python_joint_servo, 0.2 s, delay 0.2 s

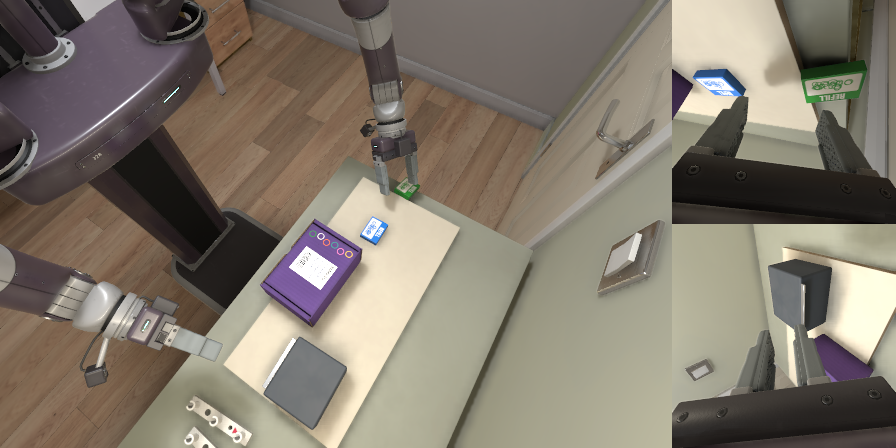R joints 23 24 70 91 -35 -61 -93, 458 -231 185, 81 21 -54, -53 -13 -84, 24. L joints 29 73 17 74 -88 -37 39, 538 296 66, 49 -42 -77, 48 86 -16, 74. Torso joints 856. Base. Camera 681 -163 777, -27 36 -89, 83 55 -3
right.servo_j([0.395, 0.413, 1.218, 1.594, -0.617, -1.065, -1.620])
right.gripper.move(0.024)
left.servo_j([0.498, 1.280, 0.289, 1.300, -1.539, -0.643, 0.685])
left.gripper.move(0.074)
torso.move(0.856)
base.move(0.000, 0.000, 0.000)

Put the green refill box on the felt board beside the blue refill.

right.servo_j([0.394, 0.430, 1.221, 1.579, -0.615, -1.068, -1.623])
left.servo_j([0.560, 1.292, 0.285, 1.377, -1.174, -0.651, 0.642])
torso.move(0.860)
